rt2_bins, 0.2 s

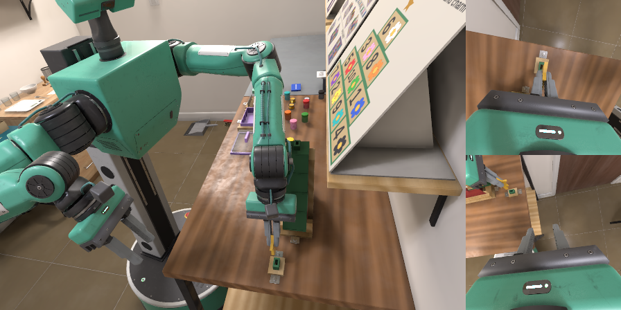R 413 -421 246, 50 9 -86, 18 -98 0, 40. L 609 -225 102, 6 -25 -97, -98 -19 -1, 6. Base. Camera 781 -629 697, -41 69 -59, 90 41 -14

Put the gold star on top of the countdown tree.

0 128 128 128 128 128 128 162 114 142 160 128 128 128 255 128 128 128
